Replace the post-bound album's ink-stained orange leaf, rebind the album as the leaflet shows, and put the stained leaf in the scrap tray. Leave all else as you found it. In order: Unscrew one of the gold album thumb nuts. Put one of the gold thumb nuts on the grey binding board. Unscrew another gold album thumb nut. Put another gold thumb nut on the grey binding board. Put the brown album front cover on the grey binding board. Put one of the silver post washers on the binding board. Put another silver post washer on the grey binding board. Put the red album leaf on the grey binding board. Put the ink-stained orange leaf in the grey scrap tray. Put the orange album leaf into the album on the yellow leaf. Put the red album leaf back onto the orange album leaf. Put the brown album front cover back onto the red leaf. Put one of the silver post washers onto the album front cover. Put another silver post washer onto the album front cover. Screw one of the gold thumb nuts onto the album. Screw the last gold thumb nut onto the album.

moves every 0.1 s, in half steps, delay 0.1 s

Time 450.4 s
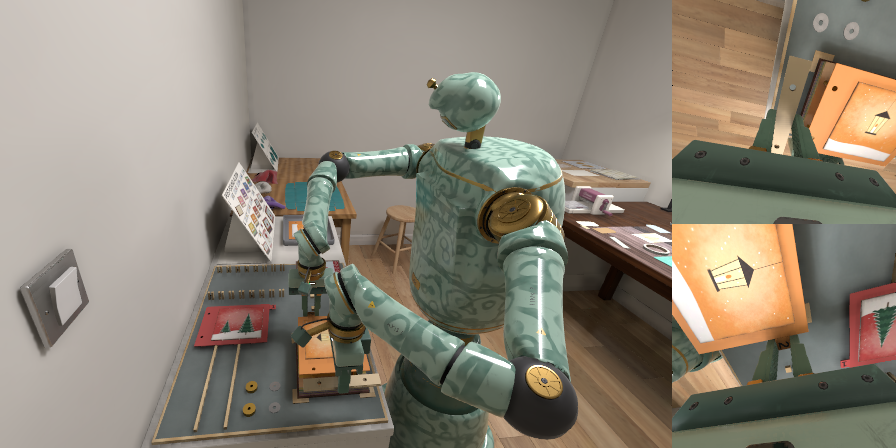C525 R492650424502600500401502487018e502567490 L510642368500600500486500599023e568592323

R502516500
R502516502
R500520502
R500524500502500500500
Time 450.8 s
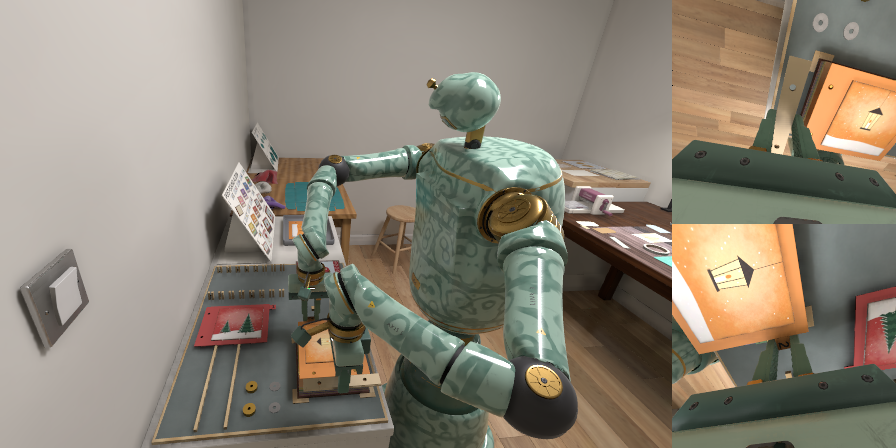C525 R492653424502600499401502486018e502570490 L510642368500600500486500599023e568592323

R500522500
R500516502
R500510502
hold
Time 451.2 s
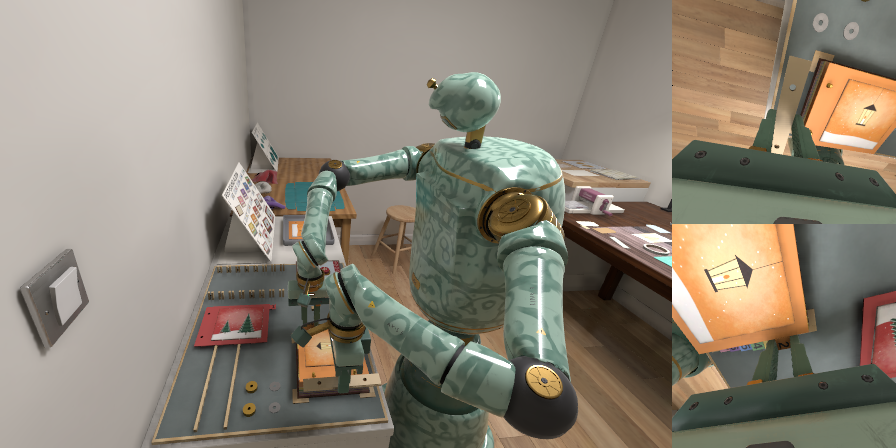C525 R492658423503600499401503487018e502573490 L510642368500600500486500599023e568592323

hold
hold
hold
R502494500
R502484500502500500500
